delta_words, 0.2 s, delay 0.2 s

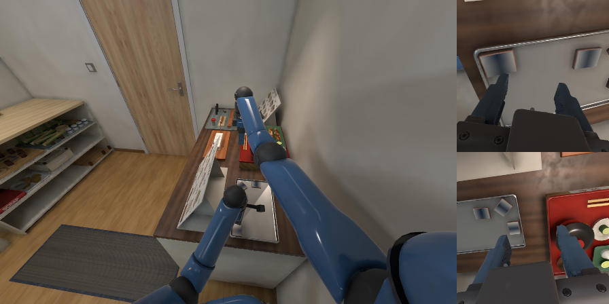R 67 466 654, 0 100 0, 6 0 100, 65. L 55 661 337, 15 97 21, 36 -25 90, 65. Base. Head -9 41. Camera 1569, 0 65 76, 100 0 0

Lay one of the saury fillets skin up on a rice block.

R right 0 tipaway 0 L right 18 down 31 away 88 tipnear 9 ccw 8 tipleft 5 B500500500
